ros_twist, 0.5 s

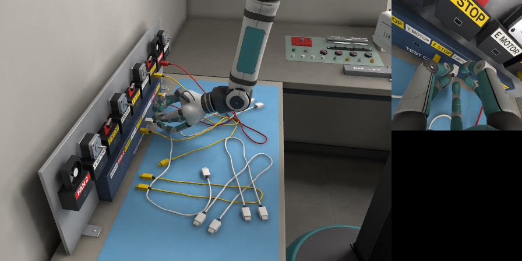R 709 -223 72, 87 -32 -38, -45 -84 -30, 31, tips 0 -24 147, 22 -7 147, 14 19 147, -15 19 147, -23 -7 147. Camera 723 708 688, -10 -80 -59, -99 14 -1

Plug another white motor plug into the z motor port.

twist: {linear: {x: -0.103, y: 0.142, z: 0.068}, angular: {x: -0.09, y: 0.19, z: -0.65}}
gripper: {position: 0.049}
thumb: {thumb_x: 0.000, thumb_y: -0.011, thumb_z: 0.000}
index: {index_x: 0.008, index_y: -0.002, index_z: 0.000}
middle: {middle_x: 0.007, middle_y: 0.009, middle_z: 0.000}
ring: {ring_x: -0.003, ring_y: 0.007, ring_z: 0.000}
little: {little_x: -0.008, little_y: -0.005, little_z: 0.000}
